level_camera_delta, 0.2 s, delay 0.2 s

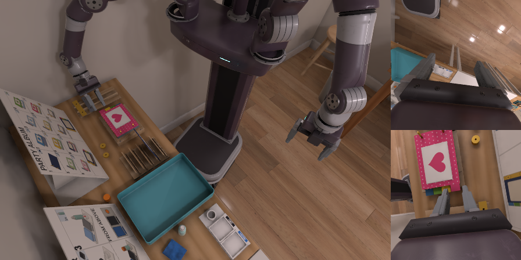R -377 896 703, 35 84 -41, -78 2 -63, 32. L 372 655 382, 0 100 0, 82 0 -57, 94. Base. Camera 1765, 5 83 55, 100 -6 0

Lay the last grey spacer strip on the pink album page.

R469507522526498516500 L500500500500500500500 B500500500
